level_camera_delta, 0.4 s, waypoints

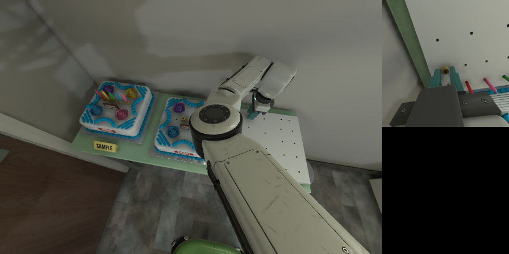R 282 548 335, 0 100 0, -18 0 -98, 24. Base. Head 10 64. Camera 579, 0 90 44, 100 0 0

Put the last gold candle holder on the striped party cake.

R500515500500500500500 B500500500
